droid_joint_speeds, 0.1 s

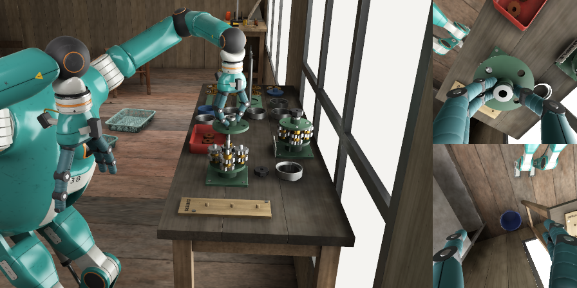R joints 124 98 -66 120 119 -104 -35, 387 -299 247, 1 0 -100, 0 100 0, 126, tips 0 -75 146, 12 74 147, -12 74 147. L joints 144 82 -107 104 -66 85 94, 493 273 189, 0 1 -100, 66 75 1, 25, tips 0 20 144, 12 -21 146, -12 -22 146. Torso joints 387. Base. Camera 841 -865 633, -30 86 -41, 94 33 1

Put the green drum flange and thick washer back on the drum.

[-0.01, 0.00, -0.01, 0.00, -0.01, 0.01, -0.01, 0.00, 0.000, 0.000, 0.000, 0.000, 0.000, 0.000, 0.000, 0.000, 0.000, 0.01, -0.12, -0.06, 0.02, 0.05, -0.11, 0.64, 0.92, 0.000, 0.000, 0.000, 0.000, 0.000, 0.000, 0.000, 0.000, 0.000, 0.002, 0.000, 0.000, 0.00]
